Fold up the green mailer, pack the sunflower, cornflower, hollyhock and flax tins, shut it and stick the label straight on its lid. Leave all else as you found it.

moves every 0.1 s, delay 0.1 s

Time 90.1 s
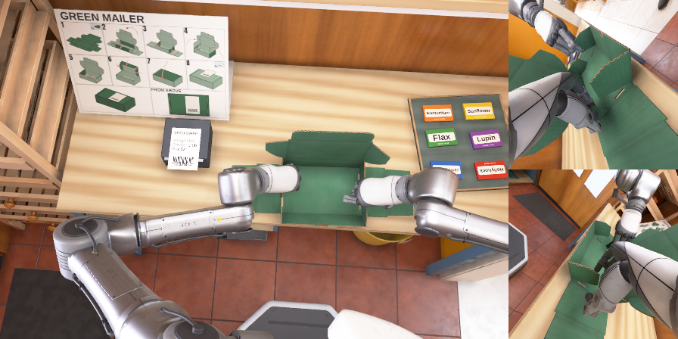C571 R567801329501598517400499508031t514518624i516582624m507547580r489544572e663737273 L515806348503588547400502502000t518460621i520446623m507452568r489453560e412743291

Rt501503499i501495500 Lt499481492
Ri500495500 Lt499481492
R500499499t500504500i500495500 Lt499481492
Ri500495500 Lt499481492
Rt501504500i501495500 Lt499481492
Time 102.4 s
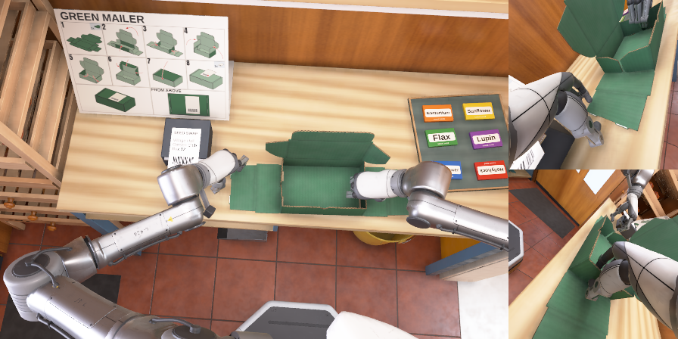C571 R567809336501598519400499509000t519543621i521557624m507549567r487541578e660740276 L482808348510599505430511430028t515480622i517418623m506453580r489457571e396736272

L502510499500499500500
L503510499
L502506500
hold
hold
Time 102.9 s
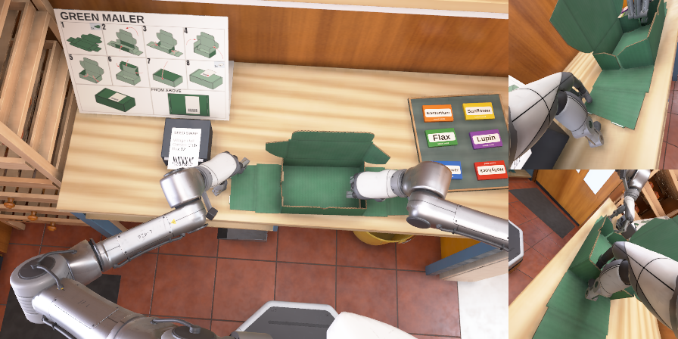C571 R567809336501598519400499509000t519544621i521557624m507549567r487541578e659740276 L483812348510599505430511429028t515480621i517418623m506453580r489457571e397739272

L503502500
L507502499
L511502499t500500501
L513502499t500500502
L510501500
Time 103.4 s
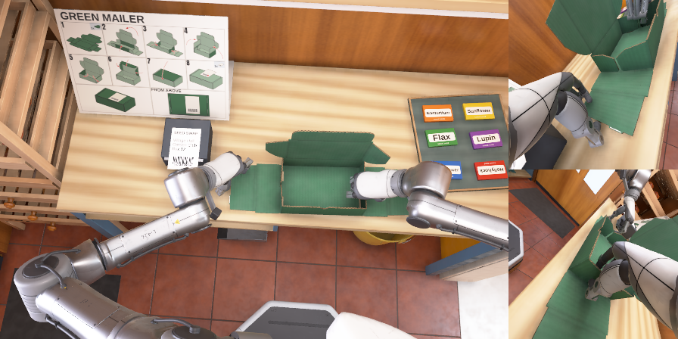C571 R567809336501598519400499509000t519544621i521557624m507549567r487541578e659740276 L485812348510599505430511429028t515480621i517418623m506453580r489457571e399741272

L504500499t500500502
L502500498t500498501
L502498498
L502496499
L503493499t501497500
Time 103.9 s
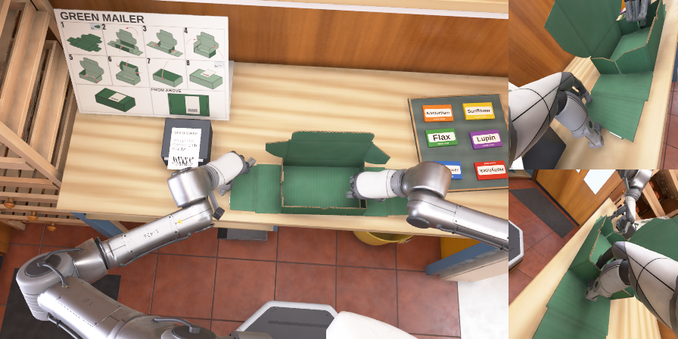C571 R567809336501598519400499509000t519544621i521557624m507549567r487541578e660740276 L487811348510599505430511429031t514483623i517418623m506453580r489457571e399742273

L505487499
L508483499t501496499
L511482499t501495499
L514483499t501494498
L517485499t502492498
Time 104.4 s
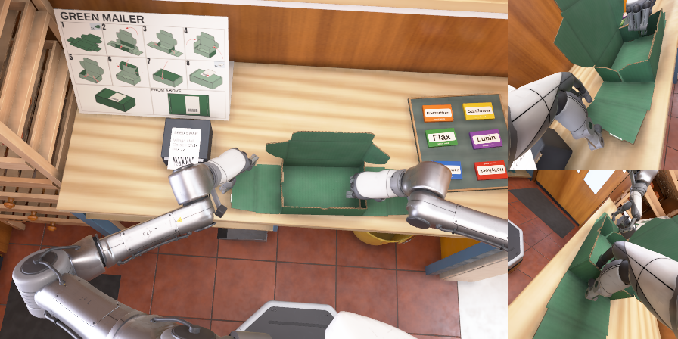C571 R567809336501598519400499509000t519544621i521557624m507549567r487541578e660740276 L489803348510599506430511429033t514485623i517418623m506453580r489457571e399739275

L519487499t502491498
L513492499t502490499
hold
L504501500t502490500
hold
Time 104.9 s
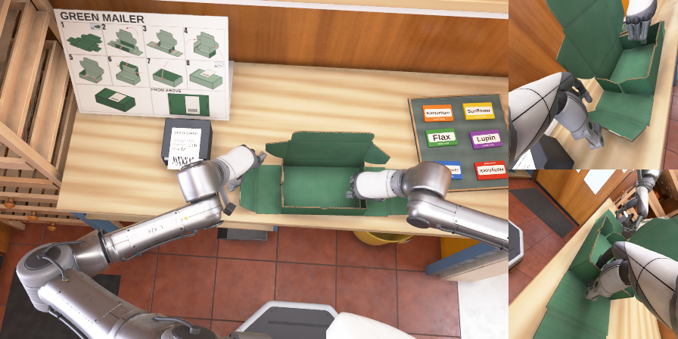C571 R567809336501598519400499509000t519544621i521557624m507549567r487542578e659740276 L493799347510599505430511429031t514483622i517418623m506453580r489457571e400740277

Lt502490500
hold
Lt502489500
hold
Lt502489500
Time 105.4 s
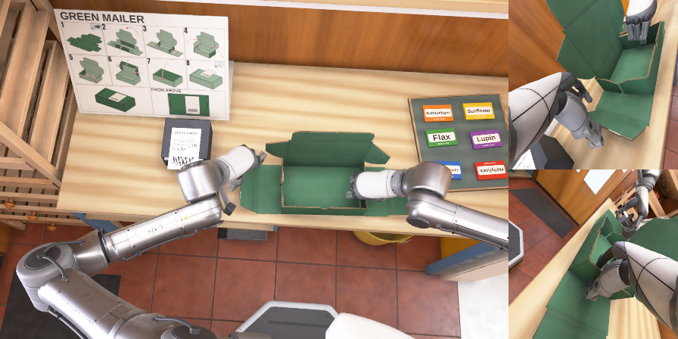C571 R567809336501598519400499509000t519544621i521557624m507549567r487542578e659740276 L493799347510599505430510429030t514482622i517418623m506453580r489457571e400739277

L503502500501500499500t501494500i500501500
L495498497504502498500t500498500i500505500
L485494493507505497500t500499500
L482497491509511494500t500501500i501505500
L484505490508516492500t500498500i500501500
